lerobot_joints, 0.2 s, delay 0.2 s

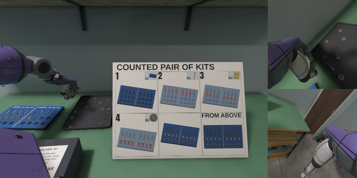R joints -52 63 134 130 106 -79 19, 332 -398 239, 18 0 -98, 98 0 18, 96, tips 15 -12 123, 21 106 124, 4 106 125, -13 107 122. L joints 81 116 -66 89 107 -34 5, 365 673 46, 3 1 -100, -87 -49 -3, 1, tips 18 -34 107, 19 -55 108, 7 -44 65, -10 -42 58. Torso joints 257. Base. Head 45 27. Camera 194 65 370, 63 63 -45, 71 -71 0
{"right_j1.pos": -52.3, "right_j2.pos": 62.6, "right_j3.pos": 133.9, "right_j4.pos": 130.2, "right_j5.pos": 105.8, "right_j6.pos": -78.5, "right_j7.pos": 18.9, "right_grip.pos": 100, "right_thumb_x.pos": 15.0, "right_thumb_y.pos": -12.1, "right_thumb_z.pos": 123.1, "right_index_x.pos": 21.1, "right_index_y.pos": 105.7, "right_index_z.pos": 124.2, "right_middle_x.pos": 4.0, "right_middle_y.pos": 106.4, "right_middle_z.pos": 125.3, "right_ring_x.pos": -12.5, "right_ring_y.pos": 106.8, "right_ring_z.pos": 121.6, "left_j1.pos": 81.0, "left_j2.pos": 116.1, "left_j3.pos": -66.2, "left_j4.pos": 88.6, "left_j5.pos": 106.7, "left_j6.pos": -34.1, "left_j7.pos": 5.3, "left_grip.pos": 1, "left_thumb_x.pos": 17.6, "left_thumb_y.pos": -34.1, "left_thumb_z.pos": 106.5, "left_index_x.pos": 19.0, "left_index_y.pos": -55.4, "left_index_z.pos": 108.2, "left_middle_x.pos": 6.7, "left_middle_y.pos": -44.0, "left_middle_z.pos": 64.7, "left_ring_x.pos": -9.7, "left_ring_y.pos": -41.7, "left_ring_z.pos": 57.9, "t1.pos": 257.4, "forward.pos": 0.0, "left.pos": 0.0, "turn_left.pos": 0.0, "pan.pos": 45.1, "tilt.pos": 26.5}

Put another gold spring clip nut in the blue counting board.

{"right_j1.pos": -52.3, "right_j2.pos": 62.6, "right_j3.pos": 134.0, "right_j4.pos": 130.1, "right_j5.pos": 105.9, "right_j6.pos": -78.6, "right_j7.pos": 18.9, "right_grip.pos": 100, "right_thumb_x.pos": 14.9, "right_thumb_y.pos": -12.0, "right_thumb_z.pos": 123.1, "right_index_x.pos": 21.1, "right_index_y.pos": 105.6, "right_index_z.pos": 124.3, "right_middle_x.pos": 3.9, "right_middle_y.pos": 106.3, "right_middle_z.pos": 125.3, "right_ring_x.pos": -12.6, "right_ring_y.pos": 106.7, "right_ring_z.pos": 121.6, "left_j1.pos": 65.0, "left_j2.pos": 122.9, "left_j3.pos": -60.3, "left_j4.pos": 98.0, "left_j5.pos": 76.7, "left_j6.pos": -38.3, "left_j7.pos": 69.0, "left_grip.pos": 0, "left_thumb_x.pos": 17.6, "left_thumb_y.pos": -37.3, "left_thumb_z.pos": 104.9, "left_index_x.pos": 19.7, "left_index_y.pos": -51.1, "left_index_z.pos": 105.9, "left_middle_x.pos": 6.7, "left_middle_y.pos": -44.0, "left_middle_z.pos": 64.6, "left_ring_x.pos": -9.7, "left_ring_y.pos": -41.7, "left_ring_z.pos": 57.8, "t1.pos": 256.9, "forward.pos": 0.1, "left.pos": 0.0, "turn_left.pos": 0.0, "pan.pos": 45.1, "tilt.pos": 26.5}
